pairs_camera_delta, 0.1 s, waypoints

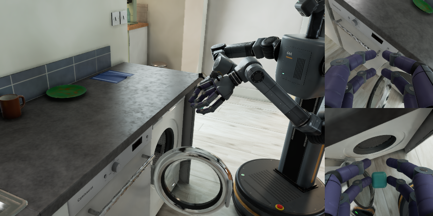R 209 -30 1634, -43 76 48, 64 -12 76, 30, tips 22 -25 176, 22 25 176, -22 25 176, -22 -25 176. L 143 -13 1187, -78 55 29, -16 -63 76, 11, tips 22 15 176, 22 -15 176, -22 -15 176, -22 15 176. Camera 1445, 3 -91 -41

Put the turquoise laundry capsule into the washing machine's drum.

R: position x=-1 y=+18 z=+8 grip=-1 thumb thumb_x=+0 thumb_y=+0 thumb_z=+0 index index_x=+0 index_y=-1 index_z=-1 middle middle_x=+0 middle_y=-7 middle_z=-2 ring ring_x=+0 ring_y=+8 ring_z=-2 | L: position x=-1 y=+18 z=+8 rotation rx=+0.0 ry=+0.2 rz=+0.6 grip=+1 thumb thumb_x=+0 thumb_y=+0 thumb_z=+0 index index_x=+0 index_y=+0 index_z=+0 middle middle_x=+0 middle_y=+0 middle_z=+0 ring ring_x=+0 ring_y=+0 ring_z=+0
